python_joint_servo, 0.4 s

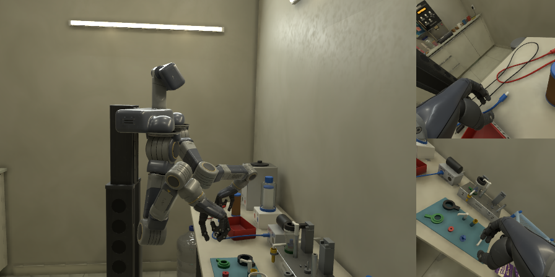R joints 107 14 -42 130 51 -115 -40, 273 -371 192, 1 0 -100, 99 16 1, 23, tips 15 28 124, 24 66 126, 7 66 125, -10 40 66, -21 40 59. L joints -52 63 98 91 -96 -101 128, 330 261 88, 1 12 -99, 98 -17 -1, 23, tips 15 -28 125, 24 -66 125, 6 -66 125, -10 -40 66, -22 -39 59. Torso joints 593. Base. Camera 274 -1431 622, -2 99 -10, 100 3 2
right.servo_j([1.862, 0.236, -0.741, 2.273, 0.889, -2.012, -0.701])
right.gripper.move(0.023)
right.move_thumb(0.015, 0.028, 0.124)
right.move_index(0.024, 0.066, 0.126)
right.move_middle(0.007, 0.066, 0.125)
right.move_ring(-0.010, 0.040, 0.066)
right.move_little(-0.021, 0.040, 0.059)
left.servo_j([-0.911, 1.091, 1.718, 1.595, -1.669, -1.766, 2.231])
left.gripper.move(0.023)
left.move_thumb(0.015, -0.028, 0.125)
left.move_index(0.024, -0.066, 0.125)
left.move_middle(0.006, -0.066, 0.125)
left.move_ring(-0.010, -0.040, 0.066)
left.move_little(-0.022, -0.039, 0.059)
torso.move(0.593)
base.move(0.000, 0.000, 0.000)

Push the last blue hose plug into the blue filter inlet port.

right.move_middle(0.007, 0.065, 0.125)
left.servo_j([-0.764, 1.029, 1.777, 1.578, -1.606, -1.733, 2.275])
left.gripper.move(0.024)
left.move_index(0.024, -0.067, 0.125)
left.move_middle(0.006, -0.067, 0.125)
left.move_little(-0.021, -0.039, 0.058)
